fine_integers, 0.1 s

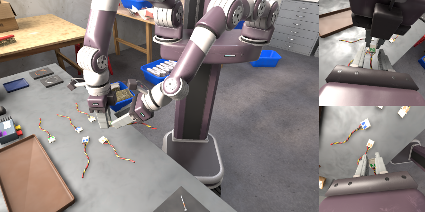R 450 -394 91, 0 0 -100, -100 -1 0, 23. L 452 -348 104, 0 -82 -57, -100 0 -1, 38. Camera 967 -195 542, -81 -3 -59, -4 100 1
44975,-39384,9055,-22229,22113,-12,2259,45215,-34848,10448,16387,-16428,8670,3832

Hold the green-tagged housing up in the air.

44973,-39402,9043,-22224,22114,-1,5,45029,-35518,8841,16398,-16452,8707,3832
